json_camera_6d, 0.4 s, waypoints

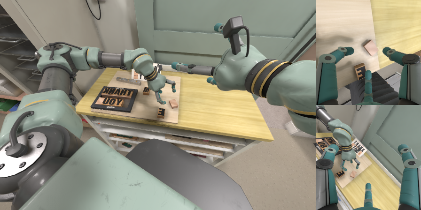R 124 -126 319, -34 -50 79, 93 -28 23, 142, tips 0 -82 147, 71 41 147, -71 41 147. L 44 -57 623, 46 48 74, 86 -45 -24, 77, tips 0 46 147, 41 -23 147, -40 -23 146. Base. Camera 546, 0 -64 -77
{"right": {"position": [0.124, -0.126, 0.319], "rotation": [-0.106, -0.819, -0.564, 0.933, -0.278, 0.228], "gripper": 0.142, "thumb": [0.000, -0.082, 0.147], "index": [0.071, 0.041, 0.147], "middle": [-0.071, 0.041, 0.147]}, "left": {"position": [0.044, -0.057, 0.623], "rotation": [-0.215, -0.754, 0.621, 0.861, -0.446, -0.245], "gripper": 0.077, "thumb": [0.000, 0.046, 0.147], "index": [0.041, -0.023, 0.147], "middle": [-0.040, -0.023, 0.146]}, "base": [0.000, 0.000, 0.000]}

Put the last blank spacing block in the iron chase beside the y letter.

{"right": {"position": [0.124, -0.126, 0.319], "rotation": [-0.107, -0.819, -0.564, 0.933, -0.279, 0.228], "gripper": 0.142, "thumb": [0.000, -0.082, 0.147], "index": [0.071, 0.041, 0.147], "middle": [-0.071, 0.041, 0.147]}, "left": {"position": [0.096, -0.049, 0.633], "rotation": [-0.289, -0.739, 0.609, 0.832, -0.508, -0.222], "gripper": 0.077, "thumb": [0.000, 0.047, 0.147], "index": [0.041, -0.023, 0.147], "middle": [-0.040, -0.024, 0.147]}, "base": [0.000, 0.000, 0.000]}
